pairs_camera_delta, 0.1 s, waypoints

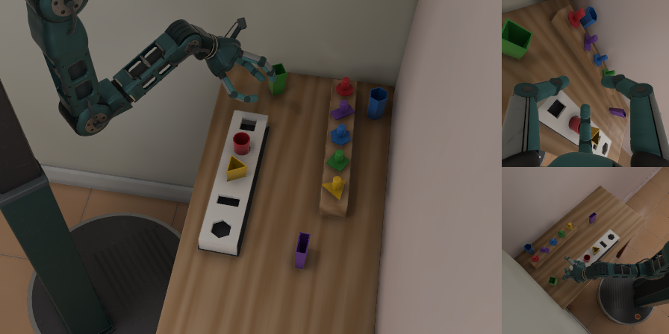R 25 -201 1702, 77 52 38, 6 52 -85, 58, tips 0 -38 152, 32 19 153, -32 18 152. Base. Camera 2247, 0 -56 -83

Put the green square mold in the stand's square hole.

position x=+12 y=-23 z=+24 rotation rx=+0.5 ry=-4.9 rz=-8.2 grip=-1 thumb thumb_x=+0 thumb_y=+0 thumb_z=+0 index index_x=+0 index_y=+0 index_z=+0 middle middle_x=+0 middle_y=+0 middle_z=+0 | base forward=+1 left=+0 turn_left=-0.1
